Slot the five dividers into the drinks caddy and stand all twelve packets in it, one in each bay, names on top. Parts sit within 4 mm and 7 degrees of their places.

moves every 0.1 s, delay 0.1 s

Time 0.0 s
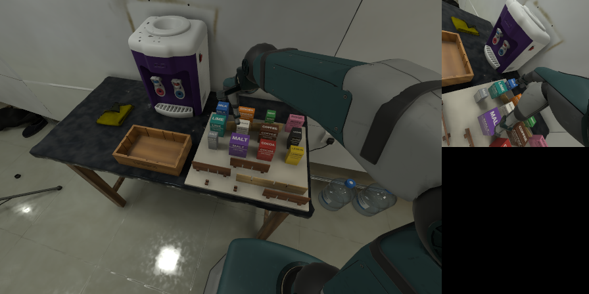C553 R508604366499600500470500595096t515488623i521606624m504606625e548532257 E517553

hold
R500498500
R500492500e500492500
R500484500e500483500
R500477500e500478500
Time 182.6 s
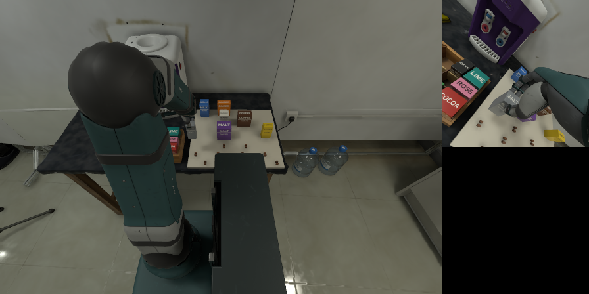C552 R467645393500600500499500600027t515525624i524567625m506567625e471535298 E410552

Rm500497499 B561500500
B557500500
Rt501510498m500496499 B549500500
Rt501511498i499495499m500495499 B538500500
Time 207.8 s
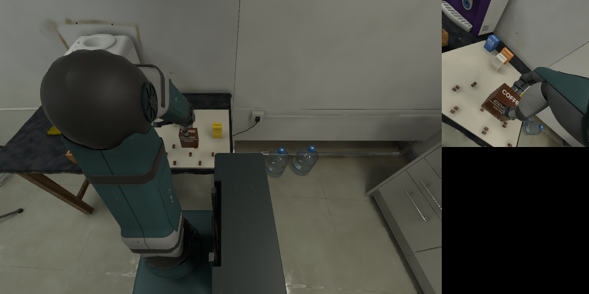C552 R466646382500600500499500600039t516520624i524573625m507573625e469533289 E410552

Rt500510499 B546500500
Rt500511498 B553500500
Rt501510498 B558500500
Rt501509499i500496500 B563500500
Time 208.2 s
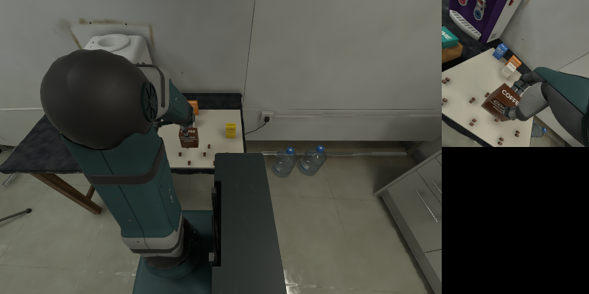C552 R466646382500600500499500600039t515520624i524573625m507573625e468533289 E410552

Rt501507499m500496499 B567500500
B570500500
Rt500506499i500497499 B571500500
Rt500505499m500497499 B572500500
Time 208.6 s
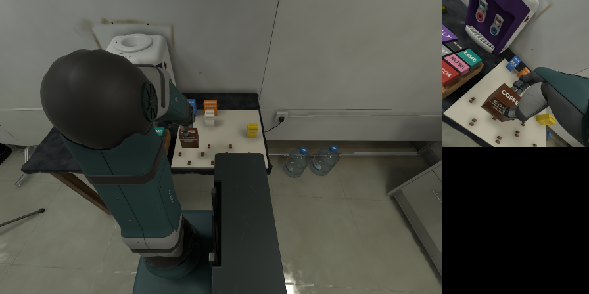C552 R466646382500600500499500600039t516519625i524573626m507573625e471533289 E410552

Rt500504499i500498499 B572500500
Rt500507499 B569500500
Rt500511499i499496500m499496499 B567500500
Rt501516497i499494499m499494498 B562500500
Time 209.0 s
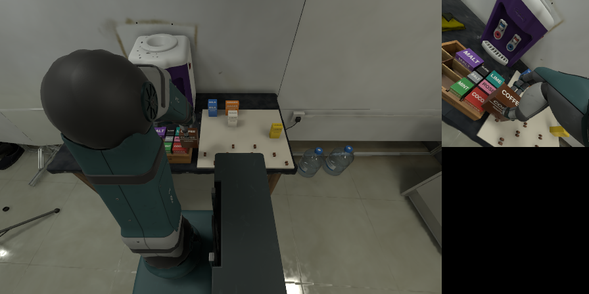C552 R466646382500600500499500600040t516518624i524573625m507573625e471533289 E410552

Rt501517497i499492499m499492498 B557500500
Rt501514497i499493498m500493498 B552500500
Rt500511498i499494499m500494499 B545500500
Rt500509499i500495500m500495499 B537500500
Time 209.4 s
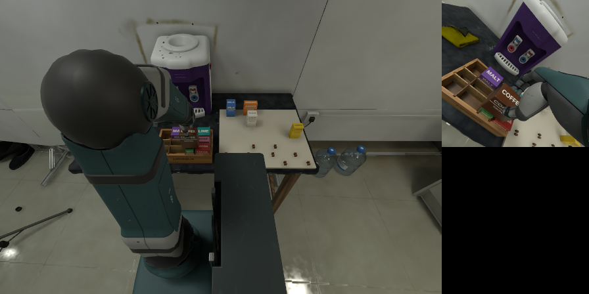C552 R467646382500600500499500600038t516520624i524573625m506573625e469533289 E410552

Rt500508499i500496500 B528500500
Rt500507499m500496499 B520500500
Rt500506499i500497499m500497499 B512500500
Rt500504499i500498499
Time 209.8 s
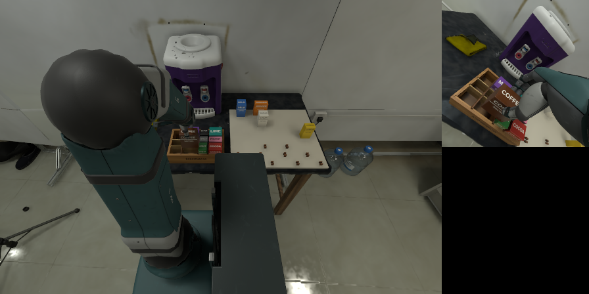C552 R467646382500600500499500600039t516519625i524573626m506573625e471533289 E410552

Rt500504499m500498499
hold
Rt500509499i499497500m500496499
Rt501514498i499494500m500494499
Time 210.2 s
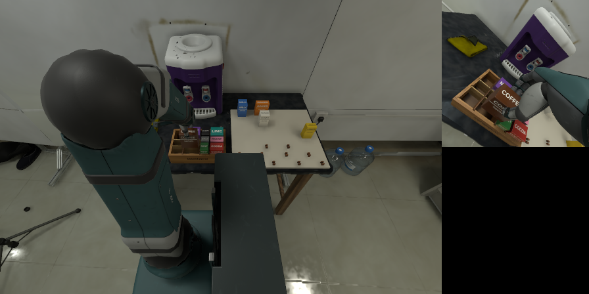C552 R466646382500600500499500600040t515518624i524573625m506573625e471533289 E410552

Rt501520496i499491499m500491498
Rt501517497
Rt501512498i499494498m500493498
Rt500509499i499496499m500495499
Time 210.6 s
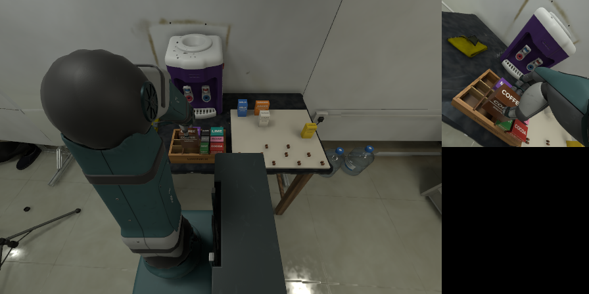C552 R466646382500600500499500600038t515520624i524573626m507573625e471533289 E410552

Rt500507499i500497499m500496499
R500501500t500505499i500498500m500497499
R499508500t500504499m500498499
R499517500501499500500
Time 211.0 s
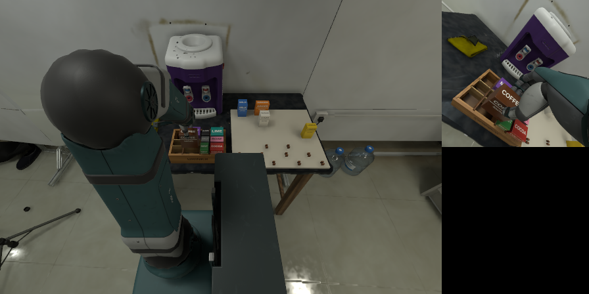C552 R466646383500600500499500600040t515519624i524573626m507573625e471533290 E410552

R499522500t500507499m499497499
R500522500t501511499i500496499m499495499
R500514499t501513498i499494499m499494499
hold
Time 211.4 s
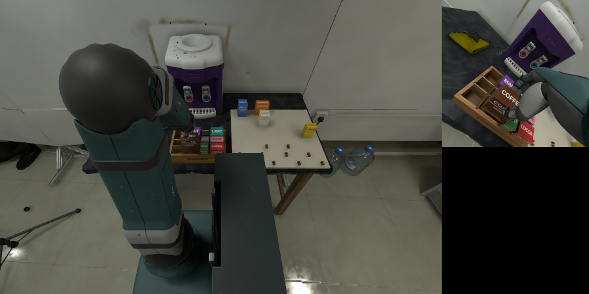C552 R466654383500600501499499600040t515519624i524573626m506573625e471535296 E410552

Rt501510498i499495499
Rt501508499m500495499
R500500501t500506499i500497499m500496498
R500503501m500497499
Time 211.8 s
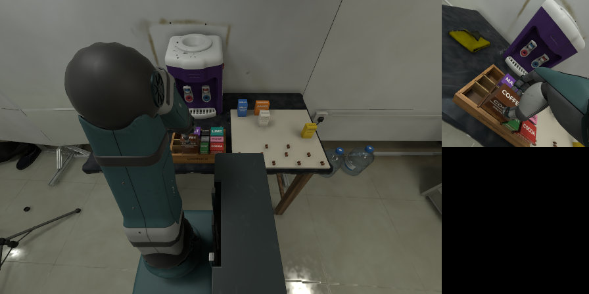C552 R466655382500600501499499600039t516519624i523573625m506573626e471535297 E410552

R500507500t500506499
R500515500t500510499i500496500m500496499
R500522500t500514497i500494499m500494498
R500528500t500515497m500493498
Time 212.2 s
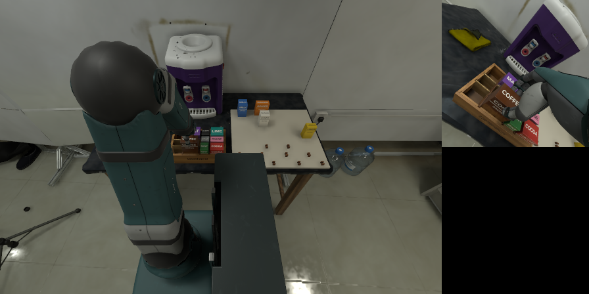C552 R466659383500600501499499600040t516519624i524573625m506573625e471536300 E410552

R500529500t500512498m500494498
R500519500t500510498i499495499
R501507500t501509499m500495499
Ri499496500
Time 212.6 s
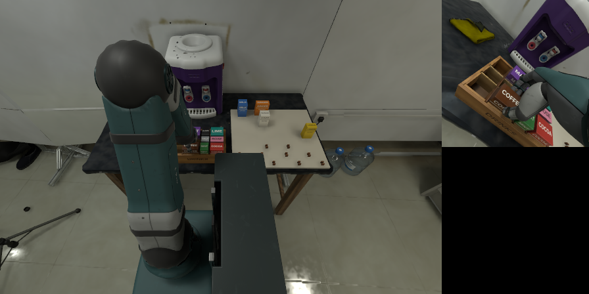C553 R466670382500600501499499600039t515519624i524573625m506573625e471540311 E410552

hold
Rt500508499m500496499
Rt500503499i500498499m500498499
Rt500499500i500501500m500501500
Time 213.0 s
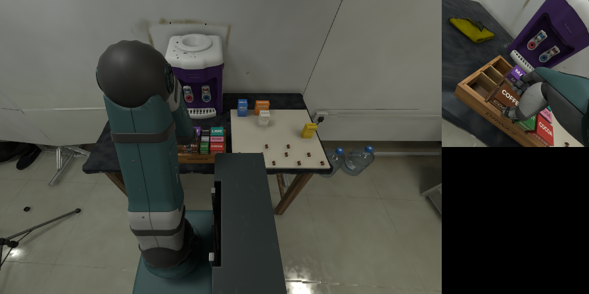C552 R466670383500600501499499600039t515519625i523573626m506573625e471540311 E410552

Rt500497500i500503500m500503500
Rt500495500i500505500m500505500
Rt500490500i500510500m500510500
Rt500493500i500508500m500508500
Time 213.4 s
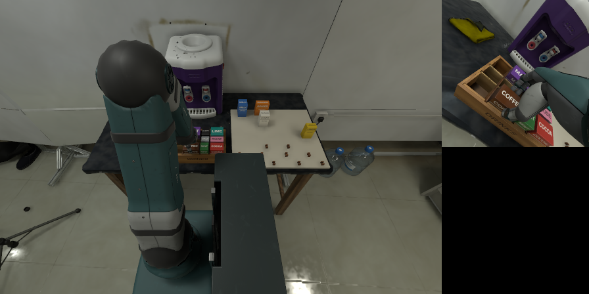C552 R466670383500600501499499600048t515515624i523577626m506577625e471540311 E410552

Rt500496500
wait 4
R500499500
R500488500
R500476502
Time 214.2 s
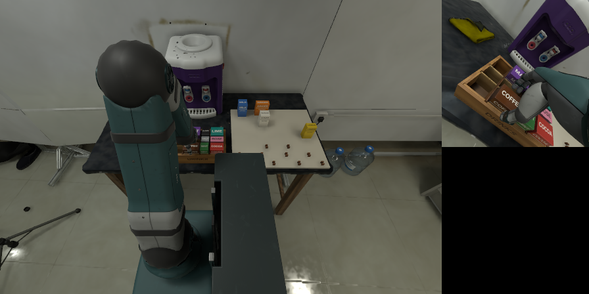C552 R466670383500600501499499600060t515509625i523584626m507584625e471540311 E410552

R500473514500500500500
R500478530
R501488543
R501496548
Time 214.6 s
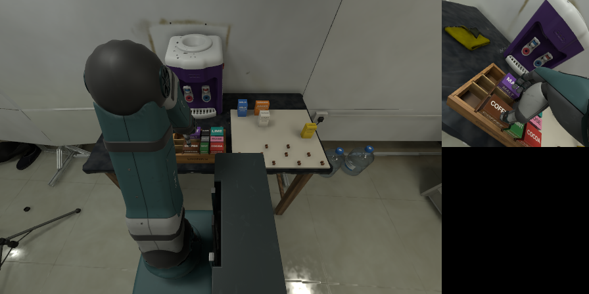C552 R466659391500600501499499600060t515509625i523584626m507584625e471539308 E410552

R502500550500500500500
R502501550500500500500
R501501543
R501500534
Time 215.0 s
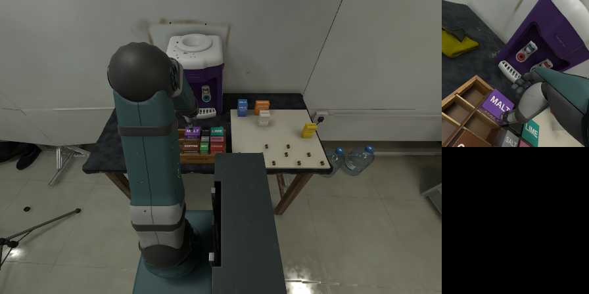C552 R467659410500600500499500600060t515509625i523584626m507584625e471544318 E410552

R500500520
R500500508
hold
hold
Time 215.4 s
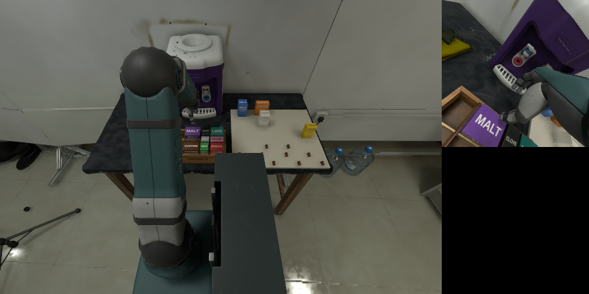C552 R467659419500600500499500600060t515509625i523584626m507584625e471548324 E410552

R500500499500500500500
B495500500
B486500500
B475500500
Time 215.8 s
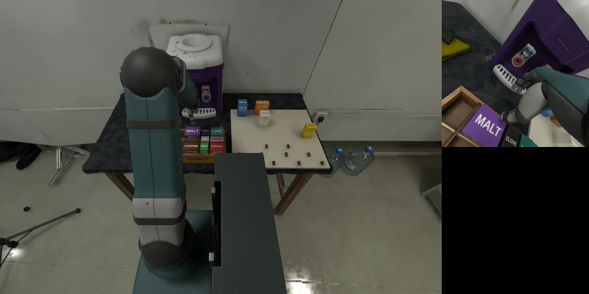C552 R467659419501600500499500600060t515509625i523584626m507584625e471548324 E410552

B465500500
B456500500
B448500500
B442500500
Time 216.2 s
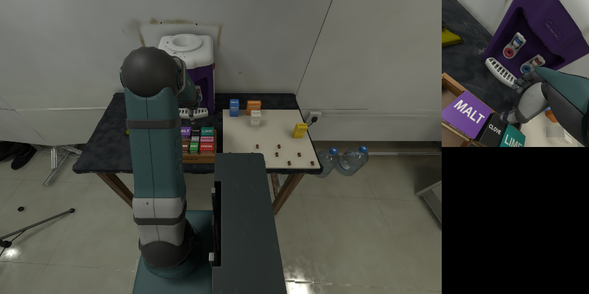C552 R467659419501600500499500600060t515509625i523584626m507584625e474548324 E410552

B436500500
B432500500
B430500500
B431500500
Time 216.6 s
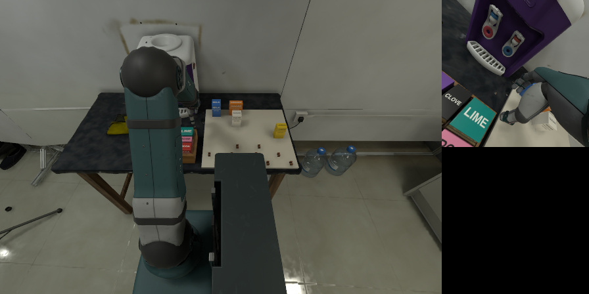C552 R467659419501600500499500600060t515509625i523584626m507584625e471548324 E410552

B433500500
B437500500
B442500501
B449500501
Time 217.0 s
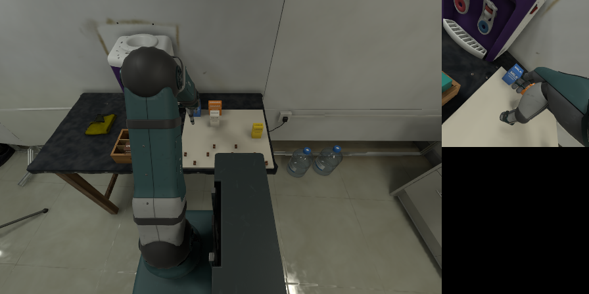C552 R466659419500600500499500600060t515509625i523584626m507584625e470548324 E410552

B457500500
B466500500
B476500500
B488500500
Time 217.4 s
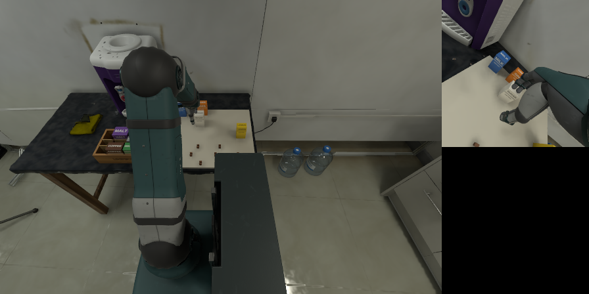C552 R466659419500600500499500600060t515509625i523584626m507584625e471548324 E410552

hold
R499500500
hold
hold
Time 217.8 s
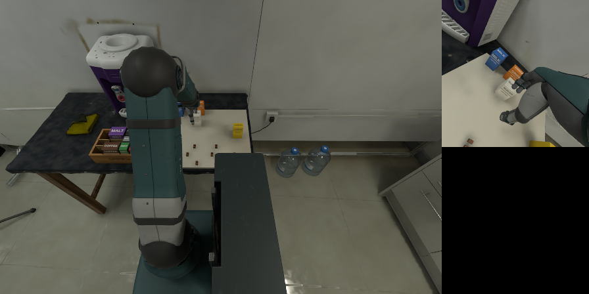C552 R467659419501600500499500600060t515509625i523584626m507584625e471548324 E410552

hold
hold
R500500516
R500500533
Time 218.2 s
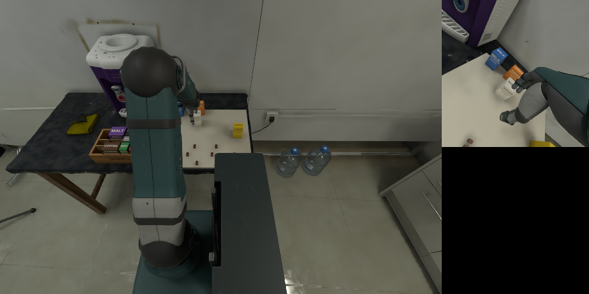C552 R467659420501600500499500600060t515509625i523584626m507584625e471549326 E410552

R500500546
R500500552
R500500555501501501500
R500500555
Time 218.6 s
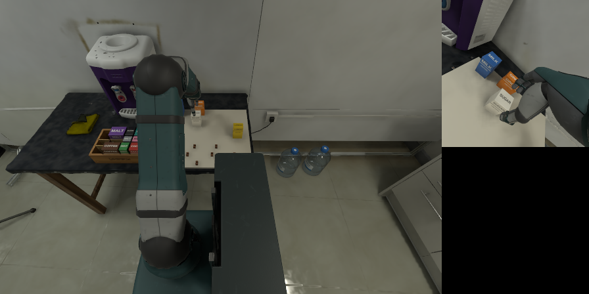C552 R466659440500600499499501600060t515509625i523584626m507584625e471561338 E410552

R501500549
R501500540501500500500
R500499523
R500499508
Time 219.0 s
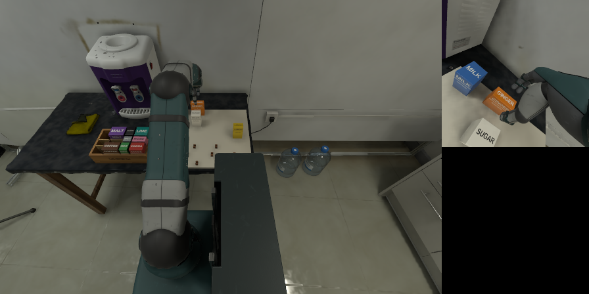C552 R466659457500600499500501600060t515509625i523584626m507584625e471573347 E410552

hold
hold
R500511502t500507500i500495500m500494500
R500522502t500513500i500489500m500488500
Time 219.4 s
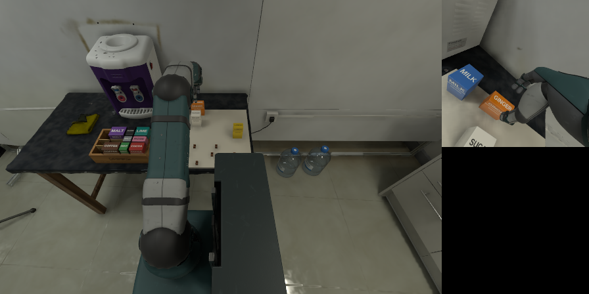C552 R466659459500600500500500600060t515509625i523584626m507584625e471576348 E410552

R500527502i500489500m500488500
R500525501t500511500i500488500m500489500
R500515500t500503500i500494500m500495500
R500505500t500503500i500495500m500496500
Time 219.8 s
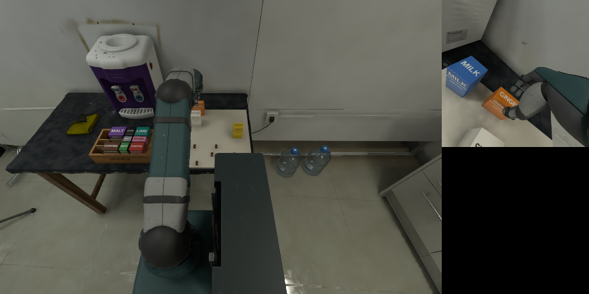C552 R466669460500600500500500600035t515522625i523572626m506571625e471580351 E410552

Rt500505499i500496499m500497499
Rt502521494i499489497m499490496
Rt503534487i498483494m499484493
R500497500t503529489i498485495m499486494
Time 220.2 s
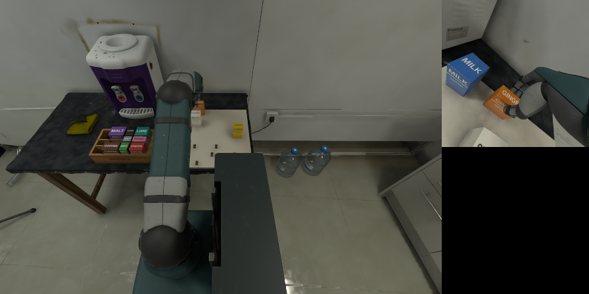C552 R466670460500600500500500600026t515526624i524567625m506567625e471581351 E410552

R500484499t502526491m500486495
R500468499t502523493i499487497m500488496
R500453499t502520494i499489497m500490497
R500448495500499500500t501515496i499492498m499492498
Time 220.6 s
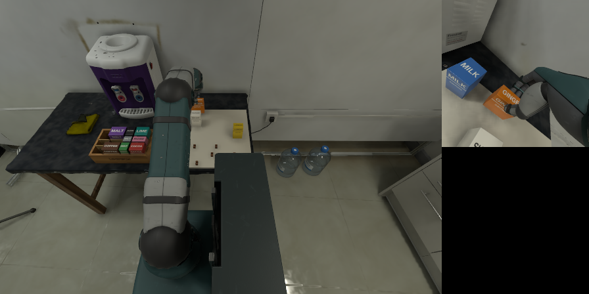C552 R466664460500600500500500600025t515526624i524566625m507566625e471577349 E410552

R500456480t501511497i499494498m499494498
R500469463500500500500t501507499i499495499m500495499
R500483451t500505499i500496499m500497499
R500495445
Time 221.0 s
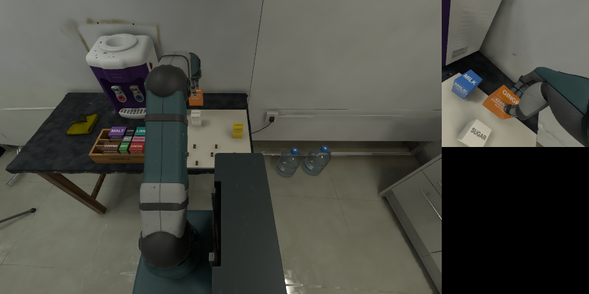C552 R467646452500600501499499600027t515525624i524567625m506567625e471563340 E410552

R500501444
R500501443i499497500
R501501443t501508498i499497499
R501502443t501509498i499496499m500496498
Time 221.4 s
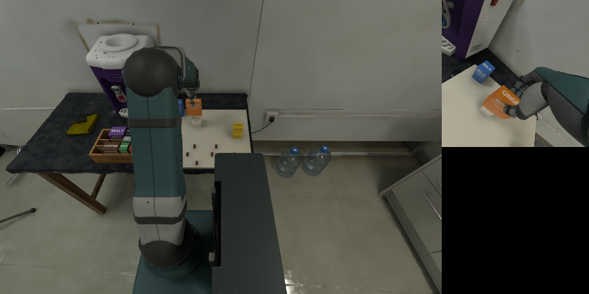C552 R467645429500600502500498600028t515524624i524566625m506567625e471548323 E410552

R500502443
R500501444t501510498i499495499m500495498
R500501450t501514497i499493498m500493498
R500502460t501516496i499492498
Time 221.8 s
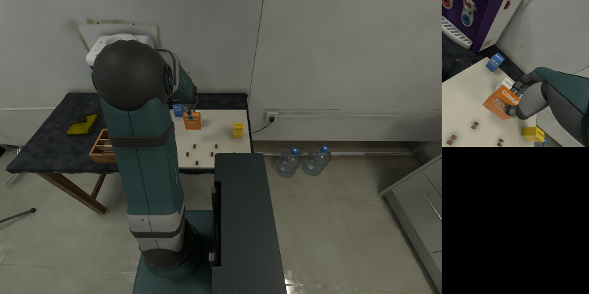C552 R467645402500600502500498600027t515525624i523567625m507567625e471537302 E410552

R500501477m499492498
Rt501515496
Rt501514497m499493498
R500501501499500500500t501512498i500494499m500494498
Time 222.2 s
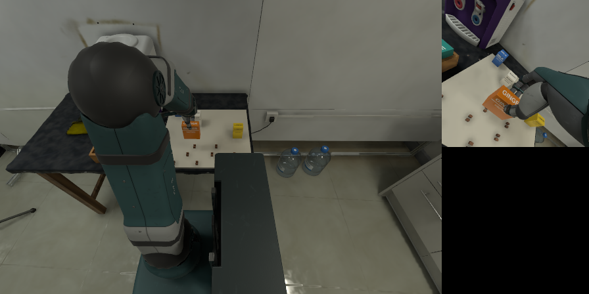C552 R467645394500600501500499600026t515525624i523566625m506566625e471535298 E410552

R500500500t501511498m500495498
Rt501510498i500495499 B505500500
Rt501508499i499496499m500497499 B514500500
R499500500t501506499i499497499 B525500500
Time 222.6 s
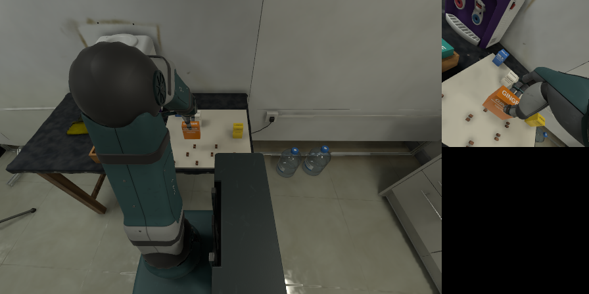C552 R467646394500600500500500600027t515525625i524566626m506566625e469535298 E410552

Rt500504499i499498499m500498499 B535500500
Rt500504499 B544500499
Rt500503500i500499500m500499500 B552500499
Rt500506499i500498500m500498500 B559500500
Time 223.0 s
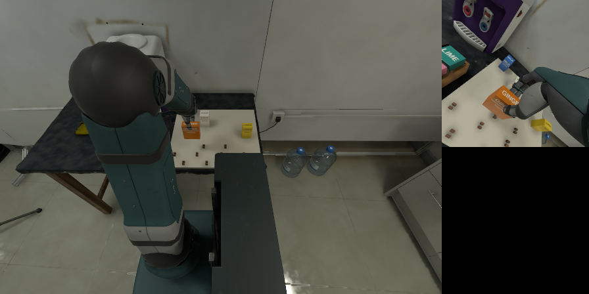C552 R467646394500600500500500600028t515524625i523566625m506566625e468535298 E410552

Rt501510498i500496499m500496499 B564500500
B567500499
Rt500506498i500496499m500497498 B568500499
Rt500505499i500497500m500497499 B569500499
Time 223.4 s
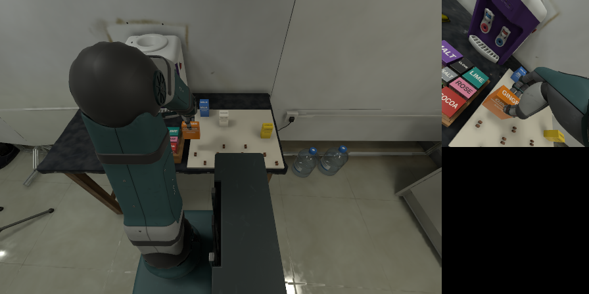C552 R467646394500600500500500600027t515525625i524567625m507567626e467535298 E410552

Rt500504499 B568500500
Rt501509499i499496499m499496499 B565500500
Rt501511498i499495498m499495498 B561500500
Rt501509498 B554500499
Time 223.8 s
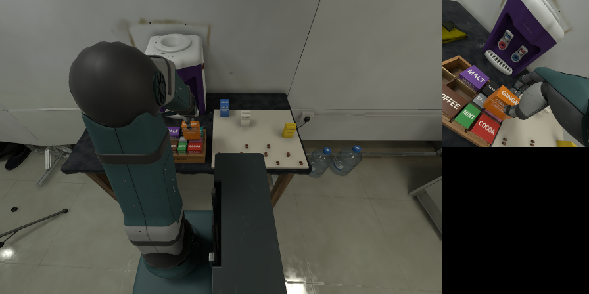C552 R468646394500600500500500600028t515524625i524566626m506567625e468535298 E410552

Rt501507499i500497499m500497499 B547500499
B538500500
Rt500509498i499496499m500496499 B529500500
B518500500
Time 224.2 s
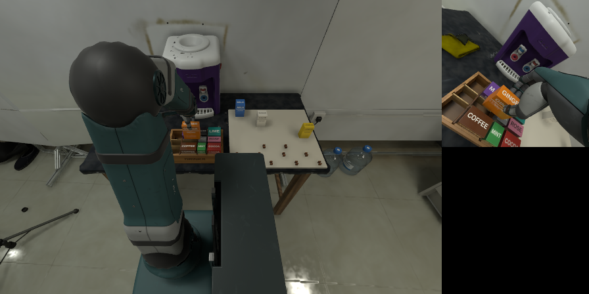C552 R468646394500600500500500600028t516524625i524566625m506566625e470535298 E410552

Rt500508498m500497499 B508500500
hold
Rt501509498m500496498
Rt501510498i500495499m500495498
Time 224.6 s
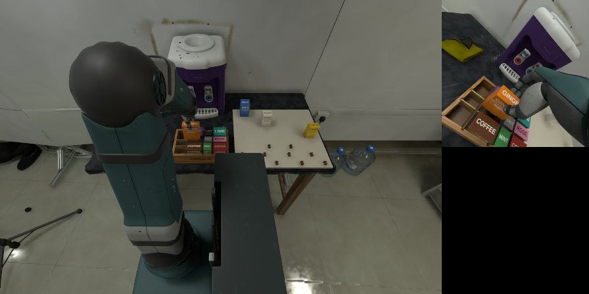C552 R467646394500600500500500600028t515524624i523566625m506567625e471535298 E410552

Rt501512497
Rt501513497i500494499m500494498
hold
Rt501512497
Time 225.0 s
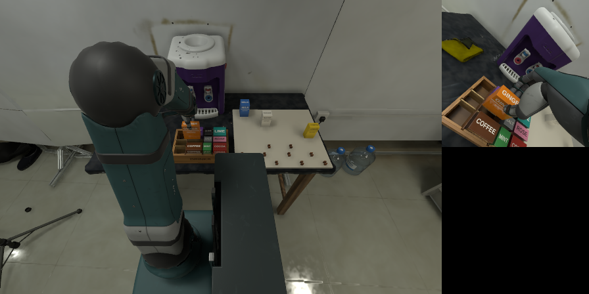C552 R467646394500600500500500600027t515525624i524566625m507566625e471535298 E410552

Rt500511498m499495499
Rt500509498i499495499
Rm500496499
R501504500t501507499i499496499
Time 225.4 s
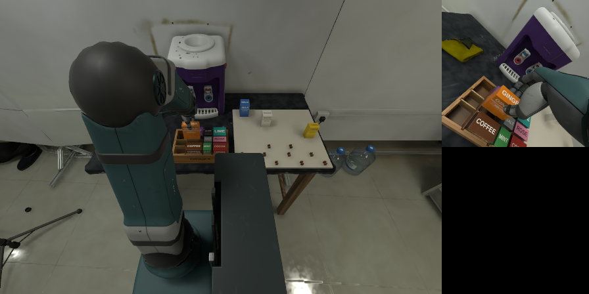C552 R467646394500600500500500600027t515525624i524566626m506566625e471535298 E410552

R504513499501500500500t501506499i499497499m500497499
R506520499501501499500t501505499
R504522499i500498499m500498499
R501519499
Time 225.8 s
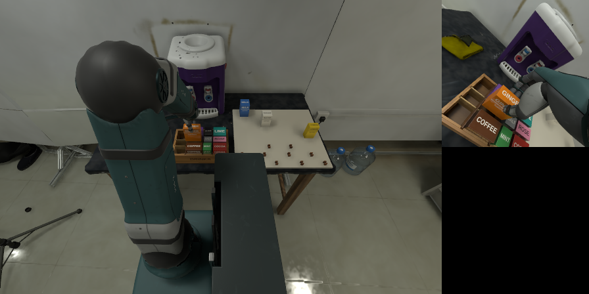C552 R469652394501600501500499600028t516524624i523566625m507566625e471537303 E410552

R500510500t500508499i500497500m500497499
R500502500t500511498i499495499m499495498
Rt501513497i499493499m499494498
R500499500500500500500t501510497i499494498
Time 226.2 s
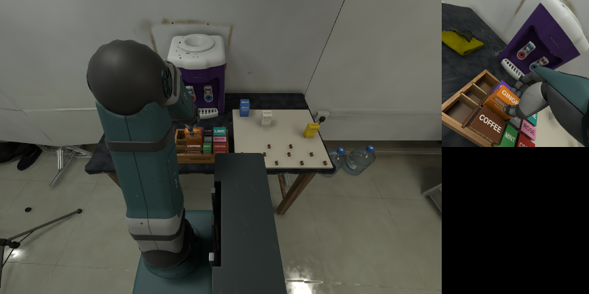C552 R469656393501600501500499600027t515525625i524567626m506567625e471538305 E410552

R500500500t500508498i500496499m500496499
Rt500506499i500497499m500497499
R500503500t500508499i500496499m500496499
R500506501501500500500t501511498i499495499m500495498
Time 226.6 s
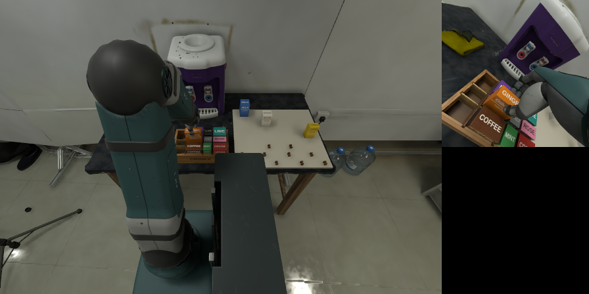C552 R469656393501600501500499600028t515524624i524566625m506566625e471538305 E410552

R500510501
R500514500t501510498
R500520499t501508498i500496499m500496499
R500524500t500507499m500497499
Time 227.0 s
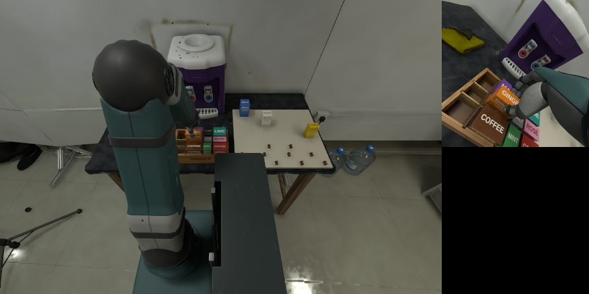C552 R469660394501600502500498600027t515524624i523566625m507566625e472539308 E410552

R500517500i500497499
Rt500506499
hold
Rt500505499m500497499
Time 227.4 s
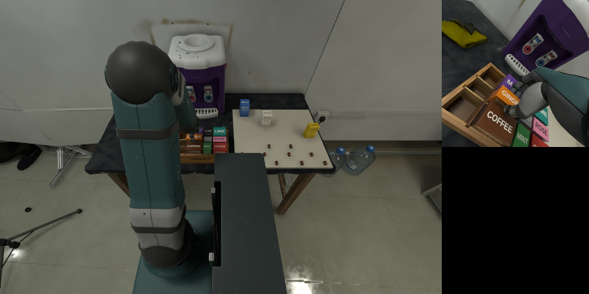C552 R469667394501600502500498600028t515524625i524566625m507566625e472542314 E410552

R500500500t500504499i500498500m500498499
Rt500502500i500499500m500499500
Rt500499500i500501500m500501500
Rt500497500i500503500m500503500
